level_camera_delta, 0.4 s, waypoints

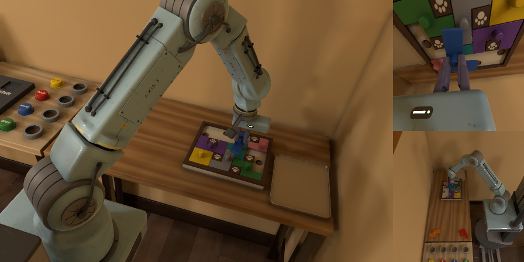R 176 633 725, -1 100 1, -96 -1 27, 14. Base. Camera 726, 5 65 76, 100 -7 0

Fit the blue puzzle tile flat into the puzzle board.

R565508478501484499490 B500500500
